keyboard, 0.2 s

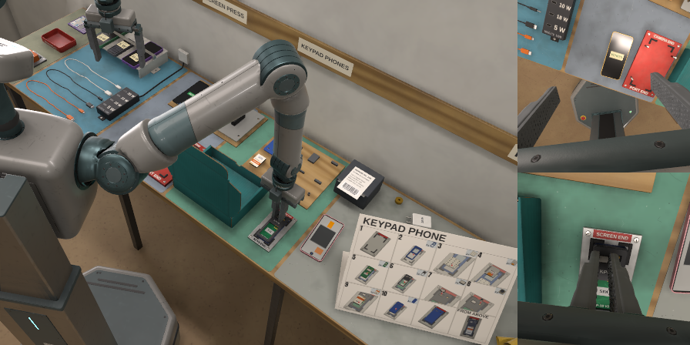R 123 1246 847, 0 100 0, 78 0 -62, 13. L -378 931 1187, 0 100 0, 99 0 -16, 128. Base. Camera 1279, 4 77 63, 100 -5 0

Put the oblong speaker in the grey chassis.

R> z8
